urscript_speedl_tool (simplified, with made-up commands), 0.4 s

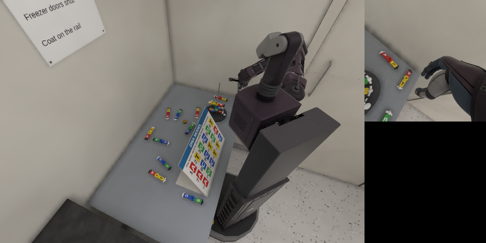R 364 770 942, 0 100 0, 38 0 93, 30, tips 13 18 105, 20 60 105, 6 61 105, -8 34 55, -18 34 49. Base. Camera 1752, -3 76 65, 100 5 0

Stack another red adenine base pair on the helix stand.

speedl(in_tool([-0.001, 0.004, 0.002, 0.00, 0.00, 0.00]), a=5)
rq_move(160)
set_thumb([0.000, 0.000, 0.000])
set_index([0.000, 0.000, 0.000])
set_middle([0.000, 0.000, 0.000])
set_ring([0.000, 0.000, 0.000])
set_little([0.000, 0.000, 0.000])
set_base([0.080, -0.081, -0.025])
